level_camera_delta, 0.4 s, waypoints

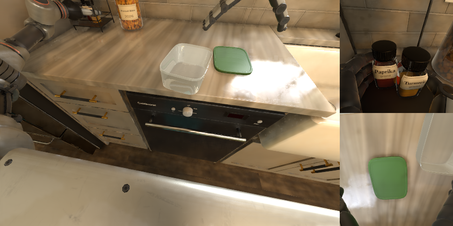R 208 142 396, 0 100 0, -98 0 17, 126, tips 0 -102 125, 23 102 128, 0 102 128, -23 102 128. L -425 200 811, 36 25 90, 93 1 -37, 83, tips 0 52 145, 23 -47 147, 0 -49 147, -23 -48 147. Base. Camera 271, 0 82 57, 100 0 0

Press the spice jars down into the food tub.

R503500504500482500500t500512510i500486508m500486508r500486508 L493495488499485499485t500484501i500513500m500514500r500512500 B500500500
